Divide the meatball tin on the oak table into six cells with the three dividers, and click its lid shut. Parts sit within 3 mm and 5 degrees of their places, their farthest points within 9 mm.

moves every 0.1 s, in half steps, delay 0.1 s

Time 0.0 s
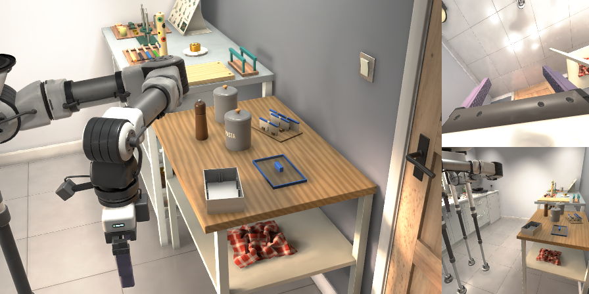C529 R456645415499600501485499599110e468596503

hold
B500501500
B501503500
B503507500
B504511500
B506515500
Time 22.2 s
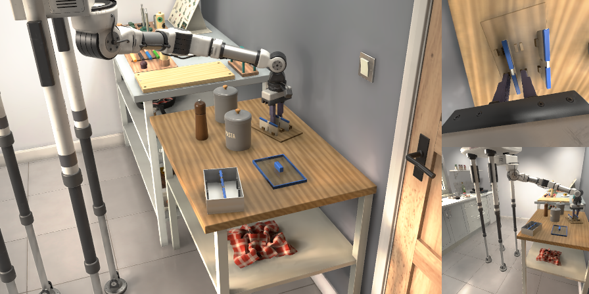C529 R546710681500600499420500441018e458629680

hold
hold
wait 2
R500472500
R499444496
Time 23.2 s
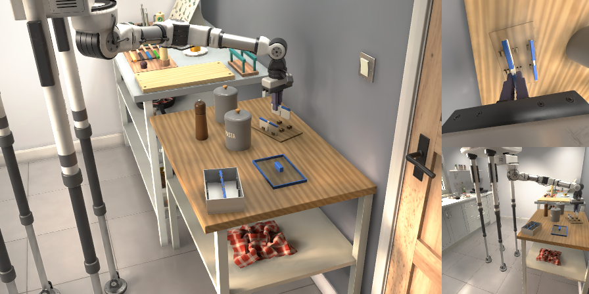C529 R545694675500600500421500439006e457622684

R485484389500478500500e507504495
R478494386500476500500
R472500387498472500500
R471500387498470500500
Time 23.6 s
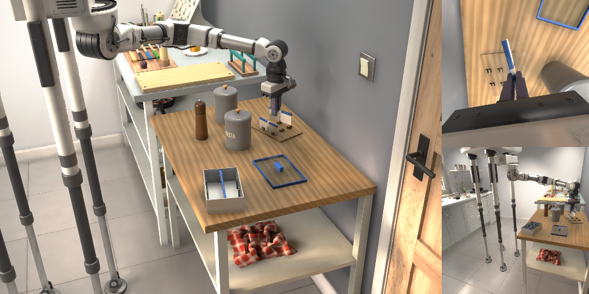C529 R542691652500600500431501427006e457621683

R465500390500468500500
R459500393500466500500
R453500394498466500500
R450500396498464500500e515522481
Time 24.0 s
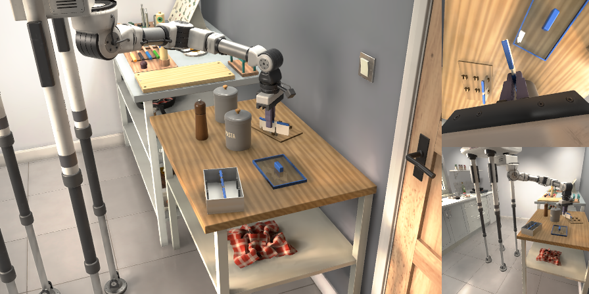C529 R534691629500600500450501413006e460623681

R444500399500464500500e515524479
R438500402500464500500
R433500405498464502500
R429500408498466502500
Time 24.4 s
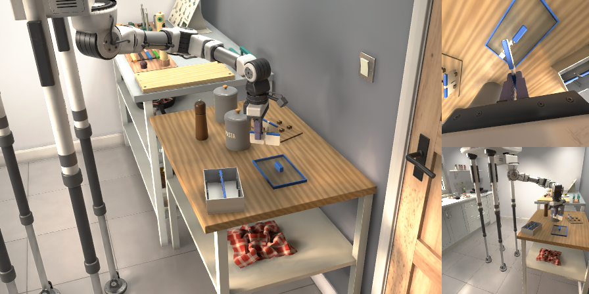C529 R522691608500600501474501403006e463627677

R426500412500468500500
R422500415500470500500
R419502419498472500500
R415504424498476502500e517536463
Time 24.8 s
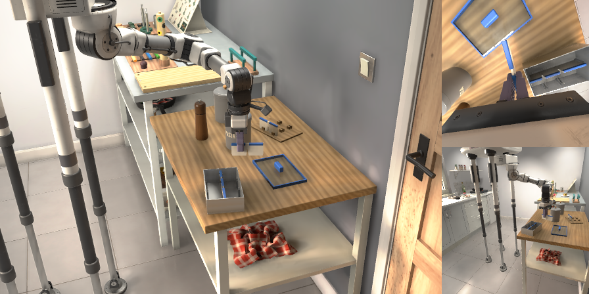C529 R507691590500600501496501400006e467632671

R419510434500480500500
R429514444500486500500
R449520459500492500500
R468522475
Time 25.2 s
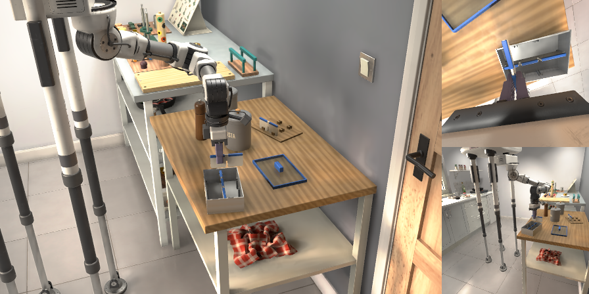C529 R491693576500600500509500400006e471639664

R484516490
hold
hold
hold
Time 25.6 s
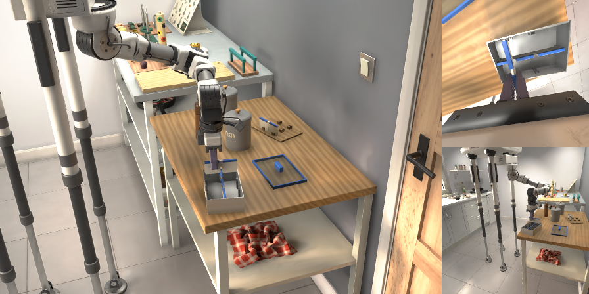C529 R488696574500600501509501400006e471641662

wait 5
R502504498498500500500
R501510496
R500518498
R500524498
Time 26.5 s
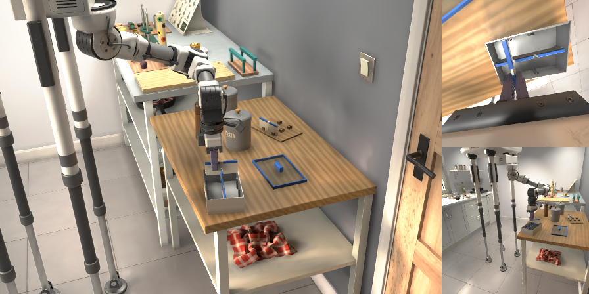C529 R488697574500600500509500400006e471642662

R500526500
R500526500
R500524500
R500524500
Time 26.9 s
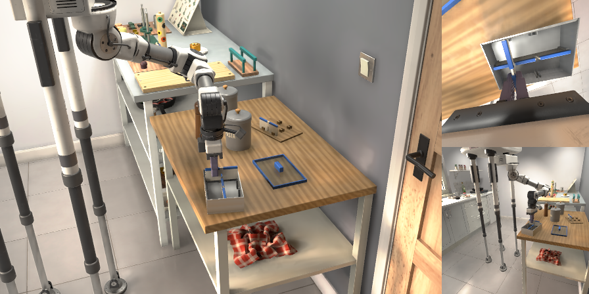C529 R488703574500600500509500400006e470643662

R500526500
R500528500
R498526500
R500522500
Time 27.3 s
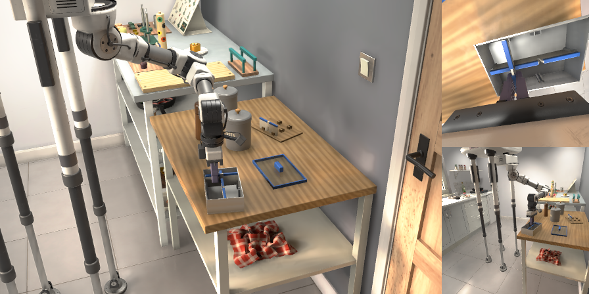C529 R488708574500600500509500400006e469645662

R500518500
R500512500
hold
hold
